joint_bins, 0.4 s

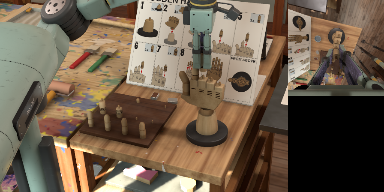R joints 16 118 77 74 66 108 1, 512 -457 230, 0 0 -100, -99 14 0, 16. Torso joints 618. Base. Camera -573 -428 799, 84 10 -53, 8 -100 -6

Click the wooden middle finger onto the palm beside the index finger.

127 127 129 130 129 126 127 1 128 128 128 128
